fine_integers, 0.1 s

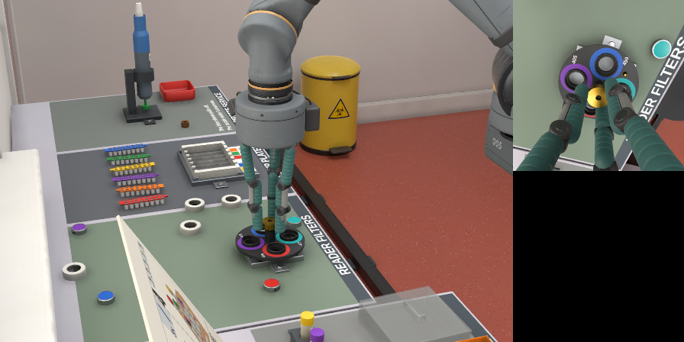R 510 -71 57, 0 0 -100, -49 -87 0, 24. Camera 824 927 643, -25 -86 -43, -96 28 0
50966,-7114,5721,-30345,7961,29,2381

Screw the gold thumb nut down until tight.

50940,-7207,5725,-30384,7980,34,1897
